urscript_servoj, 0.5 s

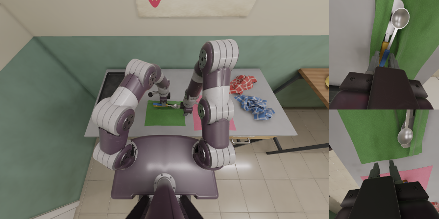R joints -8 51 -19 142 -1 5 -81, 359 -147 858, 1 0 -100, 100 -1 1, 30. L joints -25 35 34 80 0 31 -65, 443 8 846, 0 0 -100, -100 0 0, 29. Torso joints 708. Base. Head 0 62. Camera 8 0 1565, 47 0 -88, 0 -100 0
servoj([-0.1420, 0.8853, -0.3273, 2.4860, -0.0132, 0.0855, -1.4066]) # right
rq_move(174) # right
servoj([-0.4436, 0.6121, 0.5980, 1.3912, -0.0025, 0.5359, -1.1290]) # left
rq_move(177) # left
set_torso([0.708])
set_base([0.000, 0.000, 0.0000])
set_head([0.0009, 1.0834])

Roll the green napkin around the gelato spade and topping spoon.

servoj([-0.1426, 0.8852, -0.3273, 2.4857, -0.0133, 0.0873, -1.4062]) # right
servoj([-0.4464, 0.6399, 0.6026, 1.3756, -0.0010, 0.5198, -1.1362]) # left
